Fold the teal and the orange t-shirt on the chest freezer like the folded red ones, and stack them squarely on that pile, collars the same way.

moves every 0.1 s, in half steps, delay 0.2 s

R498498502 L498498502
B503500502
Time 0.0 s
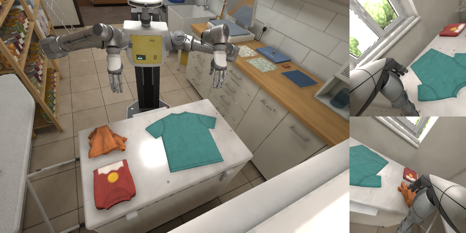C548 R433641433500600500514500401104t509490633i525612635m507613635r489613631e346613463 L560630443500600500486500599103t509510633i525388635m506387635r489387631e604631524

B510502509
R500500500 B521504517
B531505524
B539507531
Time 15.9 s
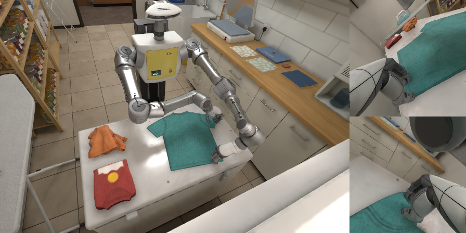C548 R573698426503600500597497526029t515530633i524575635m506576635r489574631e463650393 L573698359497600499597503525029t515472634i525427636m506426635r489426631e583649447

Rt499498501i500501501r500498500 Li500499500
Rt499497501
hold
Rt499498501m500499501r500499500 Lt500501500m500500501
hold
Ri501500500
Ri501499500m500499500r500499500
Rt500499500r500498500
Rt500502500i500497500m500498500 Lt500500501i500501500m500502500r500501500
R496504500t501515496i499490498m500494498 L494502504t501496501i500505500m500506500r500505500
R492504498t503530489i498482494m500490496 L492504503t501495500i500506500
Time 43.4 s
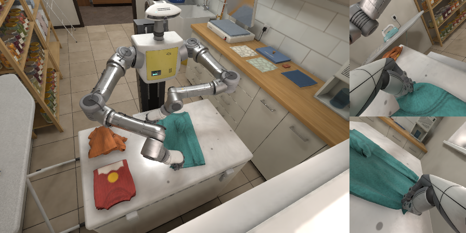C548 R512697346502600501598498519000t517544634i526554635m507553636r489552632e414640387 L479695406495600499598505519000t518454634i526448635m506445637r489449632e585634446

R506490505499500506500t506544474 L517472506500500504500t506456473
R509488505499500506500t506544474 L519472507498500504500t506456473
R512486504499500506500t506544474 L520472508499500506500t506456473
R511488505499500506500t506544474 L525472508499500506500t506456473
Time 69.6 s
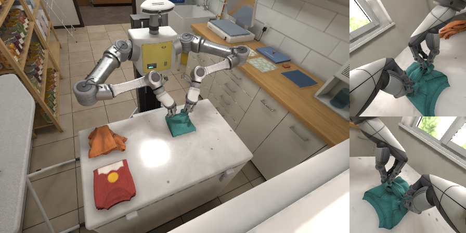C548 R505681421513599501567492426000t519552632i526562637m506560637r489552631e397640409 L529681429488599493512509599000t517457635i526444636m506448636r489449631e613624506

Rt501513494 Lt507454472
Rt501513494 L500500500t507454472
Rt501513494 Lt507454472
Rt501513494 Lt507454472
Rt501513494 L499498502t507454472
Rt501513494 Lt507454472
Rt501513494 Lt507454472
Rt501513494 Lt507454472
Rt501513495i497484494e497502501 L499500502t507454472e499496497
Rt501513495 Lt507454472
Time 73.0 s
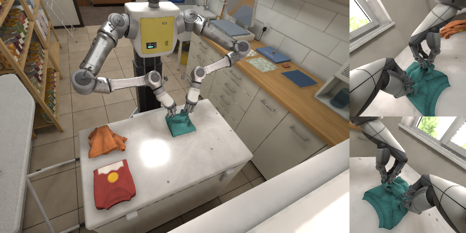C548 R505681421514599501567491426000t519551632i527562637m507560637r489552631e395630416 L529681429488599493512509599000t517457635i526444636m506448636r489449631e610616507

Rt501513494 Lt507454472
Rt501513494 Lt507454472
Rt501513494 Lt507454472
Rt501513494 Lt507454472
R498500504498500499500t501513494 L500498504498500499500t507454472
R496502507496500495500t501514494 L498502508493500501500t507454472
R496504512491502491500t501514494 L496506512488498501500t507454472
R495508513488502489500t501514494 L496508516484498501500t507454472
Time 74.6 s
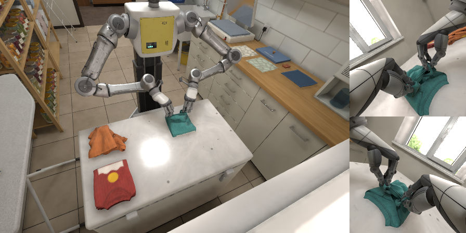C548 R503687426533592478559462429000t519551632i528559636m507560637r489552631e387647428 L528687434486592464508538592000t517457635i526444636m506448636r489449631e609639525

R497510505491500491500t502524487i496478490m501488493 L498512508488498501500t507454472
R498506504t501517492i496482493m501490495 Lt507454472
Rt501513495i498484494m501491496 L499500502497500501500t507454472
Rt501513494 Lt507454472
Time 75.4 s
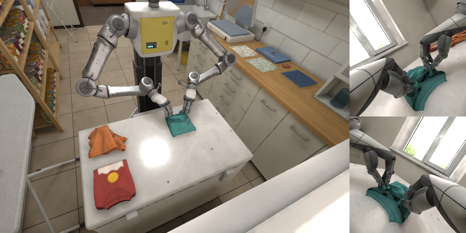C548 R503690427540586470555450433000t519551632i527561637m506559637r489552631e384653434 L528690435485586451506550586000t517457635i526444636m506448636r489449631e606648535

R502496501519498516500t497484502i498507499m500510498r500519502 L498498499524504497500t499502497i499493498m501486500r500482501
R502496501521496520500t496476503i499512499m500514499r500520500 L499498497530504495500t497516500i499484500m501478502r500479500
R502496501522496523500t496476502i499512499m500513499 L498496499531504496500t497520501i500481500m500480501
R503494504522496523500t498488501i500508500m500507500r500506499 L496494503531504496500i500487500m500489500
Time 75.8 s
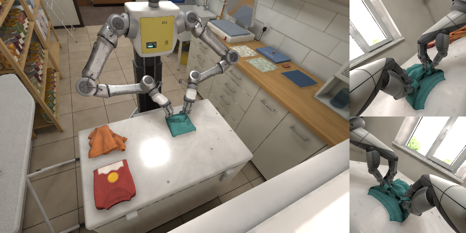C548 R503690428535591477558460430000t518548632i525563636m506562636r488560632e386650432 L528690435485591461507541591000t518455633i525441637m506444634r489441632e608643529

R502496505522498523500t499497500i500502500m500502500e530456459 L498494504531502496500t499505500i500497499m500498499
R502496505523498521500r500501500 L498496504532502494500
R499496506523496521500 L497496505532504494500e500432439
R498498508523496521500 L496496507530504498500
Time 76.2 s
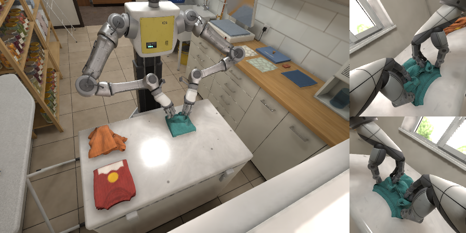C548 R503690429518598496566485426031t515527634i525574635m506574635r489574631e392642424 L527690436488598486511515598032t515473634i525425635m506425636r489426632e610630517

R496498512520498519500 L495498511526502498500
R497498514513498514500 L493500514520502497500
R496500516509498509500 L492500516513502497500
R495502518 L494502517
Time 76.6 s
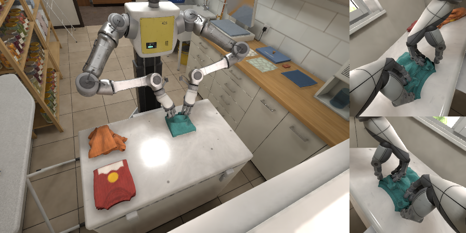C548 R502690431503599512568506427030t515527634i525573635m506574635r489574631e397634418 L527691439490599508513494599030t515473634i525426635m506426635r489426632e609618506

R494502520 L494504520
R494504521 L494504521
R494504521 L494502521
R494502521 L494502521
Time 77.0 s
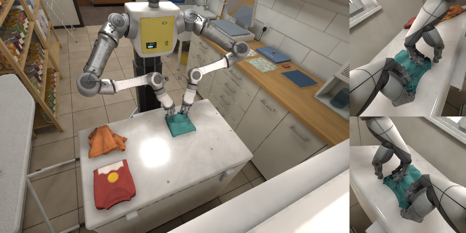C548 R501691435500599515568510427030t515527634i525574635m506574635r489574631e399634417 L526691443491599511514490599030t515473634i525426635m506426635r489426632e609617505

R494500521e502502501 L493500519
R494498521 L493498519502500501500
R493494519 L493496519
R494488515 L495488518e503490499
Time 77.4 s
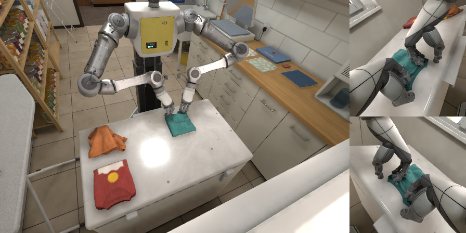C548 R500692439500599515568510427030t515527634i525573635m506574635r489574631e399636418 L524692446491599511514490599030t515473634i525426635m506426635r489426632e609619507

R495482513 L494480515
R496474512 L495474511
R496470507 L496470507
R498470504 L500470504
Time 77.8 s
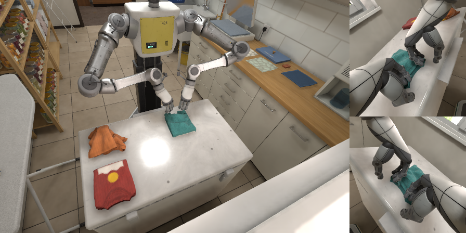C548 R499689442501599515568510427030t515527634i525573635m506574635r489574631e399636418 L523689450491599512514489598030t515473634i525426635m506426635r489426632e610618507

R499476502 L501476503
hold
L497496501
hold
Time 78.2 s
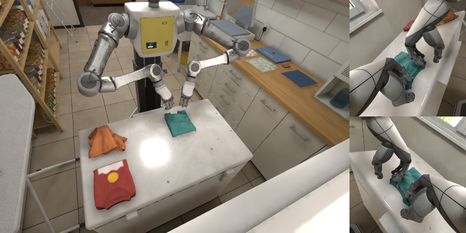C548 R498684443500599515568510427030t515527634i525573635m506574635r489574631e399633417 L523684451491599512514489598030t515473634i525426635m506426635r489426632e611614507

hold
R504490488503502499500t500498500i500503500m500502500r500502500 L505490489499498502500t500502500i500498500m500498500r500497500
R507482474504506497500 L513482475501494503500
R508478462505508496500i500502500r500502500e491470491 L519476463502492505500r500498500
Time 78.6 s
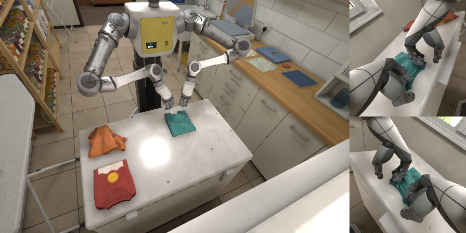C548 R498684443500599515568511427030t515527634i525573635m506574635r489574631e400633417 L523684450491599512514489598030t515473634i525426635m506426635r489426632e611614507

R511478452507510495500t500499500 L520476456504490506500
R515480445509512496500 L522480448504488509500e499468488
R518486439509512496500 L526486441504488509500
R519492431510512498500 L527492433506488505500
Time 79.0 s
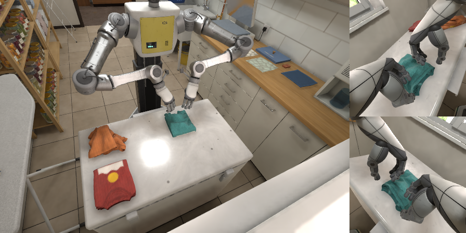C548 R501679433505598520563513424034t514526634i525576635m506576635r489577631e398628415 L527679441485598513508488599034t514474634i525424635m506424635r489423632e611609506

R521496428510512503500 L527496430510488503500
R522498426512514504500 L526496428512486504500
R523498429512514504500e527478487 L524498427512486504500e474478458
R521498432510512503500e529478488 L522498430510488503500e473480457
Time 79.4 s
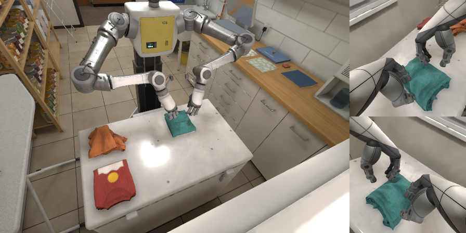C548 R506678418506596528556520419034t514525634i525576635m506576635r489577631e399623413 L533678426479596519499481598034t514474634i525424635m506424635r489423632e609603501

R521498437510510503500 L521500437510490503500
R519508445510508503500 L517508446510492503500
R517516453507506504500 L513516453508494502500
R514522460505506503500 L511520461507494499500
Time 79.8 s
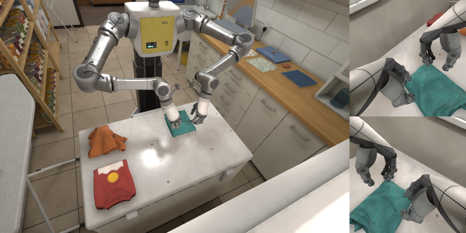C548 R510678404506593535549528417034t514525634i525576635m506576635r489577631e405618410 L537678413475594525492473596034t514474634i525424635m506424635r489423632e604599492

R512518472504504502500 L508518471505496498500
R505510487 L504510484
hold
hold
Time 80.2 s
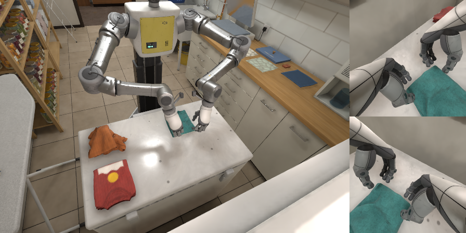C548 R514683395505591540545534417034t514525634i525576635m506576635r489577631e410619410 L540683403473591530489466593034t514474634i525424635m506424635r489423632e598601485

hold
R500506500 L498506504
R501514498 L499514502
R500520500 L499522502
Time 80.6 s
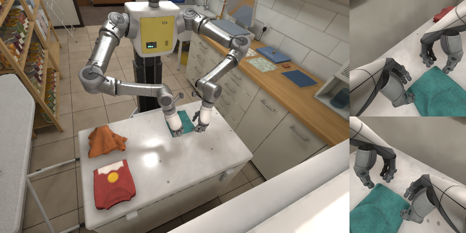C548 R514683395506592540545533417034t514525634i525576635m506576635r489577631e410619410 L540683403473592530489466594034t514474634i525424635m506424635r489423632e597601484

R500524500499500502500 L500524504
R499526502 L499526506499498502500
R499526502 L498528504e493516496
R501526503500500500500 L498526504
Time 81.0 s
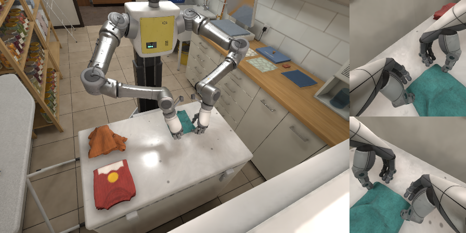C548 R514688394505592540545534417034t514525634i525576635m506576635r489577631e411622410 L540688403473592530488466593034t514474634i525424635m506424635r489423632e597604484

R501524503 L496524503
R499520502 L496522503
R499516502 L498516504
R499508502
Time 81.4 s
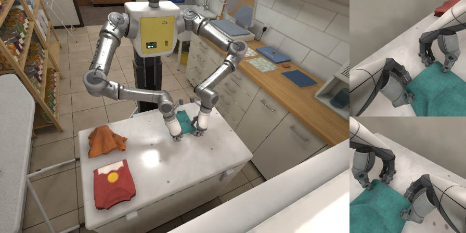C548 R514694394505592540545534417035t514525634i525576635m506576635r489577631e412625412 L539694403472591529488466593034t514474634i525424635m506424635r489423632e596608484

L501500503
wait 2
R498498504t500501500r500499500 L498500504m500501500r500501500
R497498505t501504500i500496500m500496500r500496500 L497500505t501497500i500504500m500505500r500505500
R498500508t501505500i500495500m500495500r500495500 L498500508t501496500i500505500r500505500
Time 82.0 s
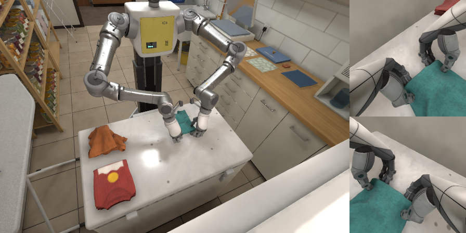C548 R514696394505592540545534417034t514525634i525576635m506576635r489576631e413627412 L539696403472592529488467593034t514474634i525424635m506424635r489423631e595609484

R498500508t501505500i500495500m500495500r500495500 L498500508m500505500r500505500
R498500508t501504500i500495500m500495500r500495500 L498500508t500497501i500505500m500505500r500505500
R498500508t501504500i500495500m500495500r500495500 L498500508t500497501i500505500m500505500r500505500
R496502507i500495500m500495500r500495500e504496497 L498500508t501496500i500505500m500506500r500505500
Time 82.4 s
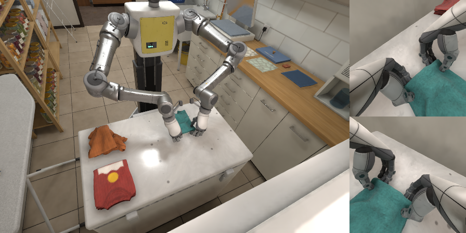C548 R514696395505592540545534417027t515529634i525572635m506572635r489572631e412627412 L539696404472592529488467593027t515472634i525428635m506428636r489428631e596610485

R496502507t501504500i500494500m500495500r500495500 L498500508t501494500i500505500m500506500r500505500
R498498508t501504500i500494500m500495500r500495500 L496502507t501494500i500505500m500506500r500505500
R498500508t501505500i500494500m500495500r500495500 L496502507t501495500i500506500m500506500r500505500
R497500505t501505500i500493500m500494500r500495500 L497502510t501494500i500506500m500506500r500506500
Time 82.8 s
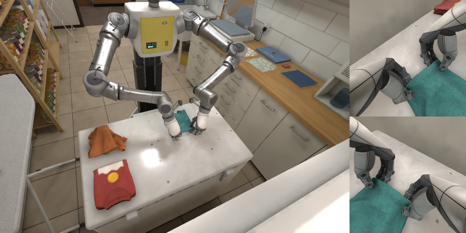C548 R514696396505592540545534417017t516533634i525566636m506566636r489566631e412627412 L539696405472592529488467594017t516467635i525434636m506435636r489435632e596610485

R497500505t501506500i499493500m500494500r500495500 Lt501493499i499506499m500506499r500506500
Rt501506499i499492499m500494499r500494500 L499500506t501492499i499507499m500507499r500506500
Rt501508499i499491498m500493499r500494500 Lt501496499i499507500m500507499r500506500
Rt501504499m500493499r500494500 Lm500505499r500505500
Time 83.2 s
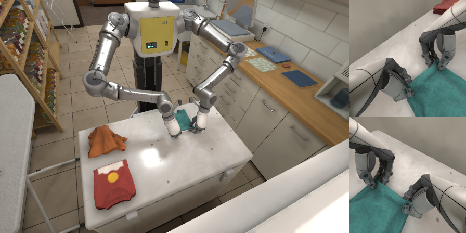C548 R513697397505592540545534417008t516536635i526560637m507561636r489559632e411627412 L538697406472592529488467594007t516464635i525439636m507441636r489442632e597610486

Ri499496499m500493499 L499500502i500508498m500501498
Rt502515496i498492497m499495497r500497499 Lt503477493i498511495m499507496
Rt504533488i496484493m499492495 Lt505460484i495519491m499512494
Rt507548477i494475488m499487492 Lt507449472i493525486m499517491
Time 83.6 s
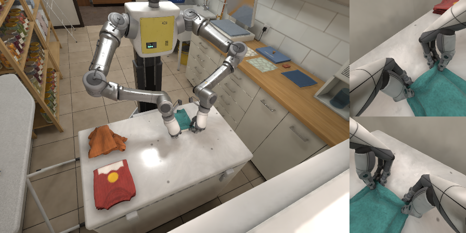C548 R513697397505592540545534417006t516534636i526555636m507556637r489553632e411627412 L538697407472592529488467593006t516466636i525444636m507444636r489448632e597610486

Rt508551472i492473486m499485491 Lt507451473
Rt508551472 Lt507452473
Rt508551472i492473485 Lt507452473m501517491r500501499
Rt507550472m499484491 Lt507453473
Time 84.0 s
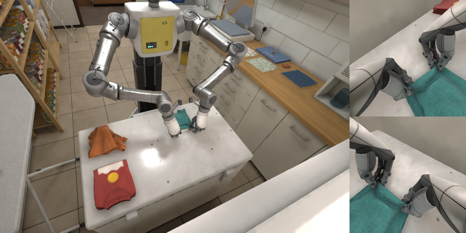C548 R513697397505592540545534417003t516536636i525554636m509556636r489552631e411627412 L538697407472592529488467593002t516462635i525444636m504443636r489448632e597610486

Rt507550472 Lt507452473
Rt507550472 Lt507452473i493527486m498518491
R498498504t507550472 Lt507452473
R499490506496500498500t507550472 L498488504496500498500t507452473
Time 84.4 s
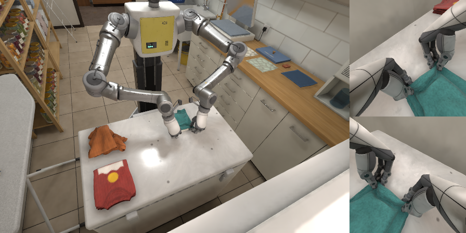C548 R513697397505592540545534417002t516537635i526555636m507556636r489552631e411627412 L538697407472592529488467593002t516461635i525444636m507443637r489448632e597610486

R498478508495500497500t507550472 L499476506495500497500t507452473
R495466509492500498500t507550472 L498466508492502498500t507452473i492527486m496519490
R496460512490500497500t507550472 L498460508490502497500t507452473
R497456514489500495500t507550472 L497456510488500496500t507452473
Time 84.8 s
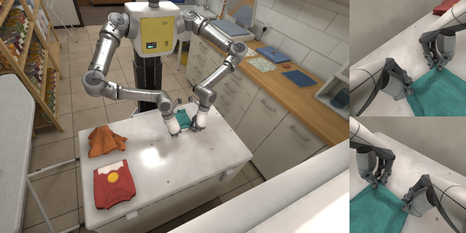C548 R513695398506592538545532416002t516537635i526555636m507557636r489552631e410627412 L538695407473592527488468594001t517461635i526444636m509442637r489448632e598610487

R494454515487500495500t507550472 L496452512488500496500t507452473e514478512
R493452519485500494500t507550472 L496450516487500495500t507452473
R492450520485500494500t507550472 L495448518483500494500t507452473
R492448525482500495500t507549472 L493448523480500494500t507452473
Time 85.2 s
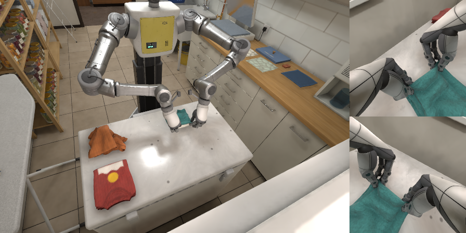C548 R512685400509595530545523414002t516537635i526555636m508557636r489552631e406624412 L538686408476595520487477596001t517461635i526444636m507442638r489448631e602606490

R492446529479498494500t507549472e487486498 L493446528480502494500t507452473
R491446531479498494500t507549473 L491446531479502494500t507452473
R491446531479500494500t507549473 L490448533479500494500t507452473
R493450528479498494500t507549473 L490452533479498494500t507452473
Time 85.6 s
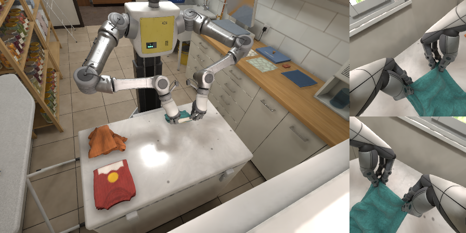C548 R511674404513598516546508412002t516538635i526555636m508557636r489552631e403622412 L537674412481598506487492599001t517461635i526444636m507442638r489448631e606604496

R492452525479496494500t507549473 L491452531480498492500t507452473e510498516
R492454525478496491500t507549473 L492454529480496492500t507452473i492528485m498520489e509496513
R492456525478496491500t507549473 L490456529477496493500t507452473
R494458521479496494500t507548473 L492458525477496493500t507452473
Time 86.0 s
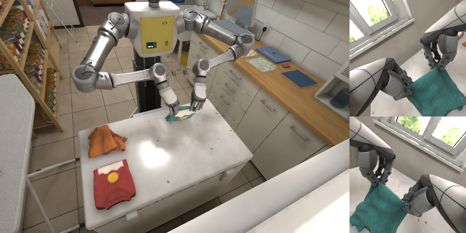C548 R509663410518598499547491412002t516538635i526555636m508558637r489552631e401621412 L535663418486598489486509599001t517460635i526444636m507442638r489448631e610604502

R495458518479496494500t507548473 L492458520479496494500t507453473
R495460511479494494500t507548473e496488498 L493460514480496492500t507453473
R493462505480494492500t507548473 L492462507480496490500t507453473
R492462503481496493500t507548473 L490464502481496493500t507453473
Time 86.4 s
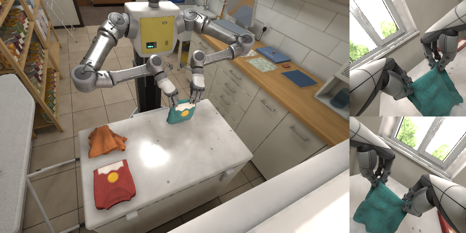C548 R508653413525595484549473417002t517539635i526556636m508558637r489552631e400621412 L533653423492596472484527595001t517460635i526443636m507442638r489448631e611605504

R492466498481496493500t507548473 L488466501481496493500t507453473e490500484
R493466496481496493500t507548473 L490468502481496493500t507453473
R491470495483496494500t507548473 L491470500483496494500t507453473
R492472494486496493500t507548473 L492472498486496493500t507453473
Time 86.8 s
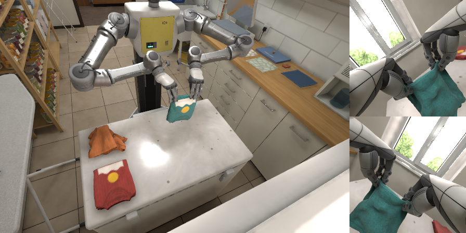C548 R507645413531590470550458424002t517539635i526556636m508558637r489552631e398619412 L532645423499591458483542589001t517460635i526443637m507442638r489448631e610606502

R495476493488496494500t507548473 L490474497488496494500t507453473
R495480493488498496500t507548473 L493480496488496496500t507453473i492529485
R495484493490498497500t507548473e488490501 L496484495490498497500t507453473
R497488496493498496500t507548473e490492502 L496490498493498496500t507453473
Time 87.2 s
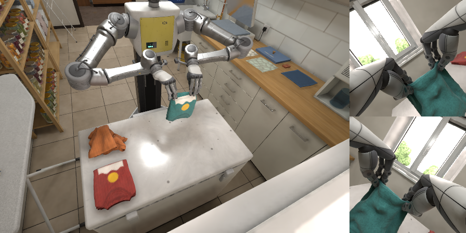C548 R506639411536585462549448431002t517539635i526556636m508558637r489552631e394618413 L530639421505585448483552584001t517460635i526443637m507441638r489448631e607607498

Rt507548473 Lt507453473
Rt507548473 Lt507453473
Rt507548473 Lt507453473
Rt507548473 Lt507453473
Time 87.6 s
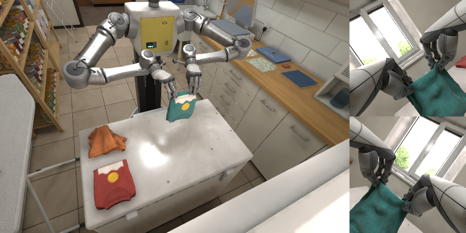C548 R505637409538582458549443434002t517539635i526556636m508558637r489552631e393617413 L530637420507582444482556581001t517459635i526443637m507441638r489448631e606608496

Rt507548473 Lt507453473
Rt507548473 Lt507453473
Rt507548473 Lt507453473
Rt507548473 Lt507453473
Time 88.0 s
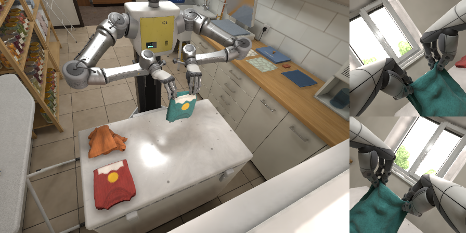C548 R505637409538582458549443434002t517539635i526556636m508558637r489552631e393617413 L530637420507582444482556581001t517459635i526443637m507441638r489448631e606608496

Rt507548473 Lt507453473
Rt507548473 Lt507453473
Rt507548473 Lt507453473
Rt507548473 Lt507453473
